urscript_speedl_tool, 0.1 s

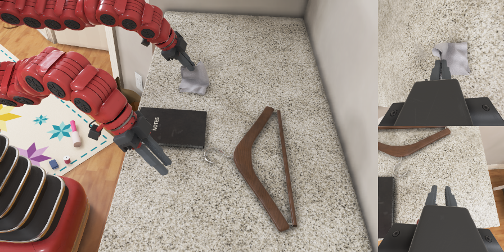R -48 632 508, 57 81 -14, -25 1 -97, 17. L 16 682 971, 51 82 27, -20 41 -89, 2. Camera 757, 1 70 71, 100 -1 0

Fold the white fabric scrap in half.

speedl(in_tool([0.000, -0.001, 0.000, 0.00, 0.00, 0.00]), a=5) # right
rq_move(200) # right
speedl(in_tool([0.002, 0.006, -0.004, 0.04, -0.01, 0.03]), a=5) # left
rq_move(255) # left
